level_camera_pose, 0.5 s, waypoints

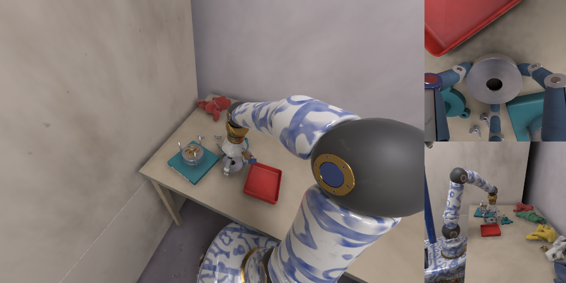R 81 532 372, 0 100 1, -100 0 -10, 79, tips 0 -50 146, 40 24 146, -40 23 146. Base. Camera 553, 0 73 68, 100 0 0
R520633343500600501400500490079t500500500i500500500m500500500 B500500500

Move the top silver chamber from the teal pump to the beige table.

R520634343500600501400500490066t500499500i500501500m500501500
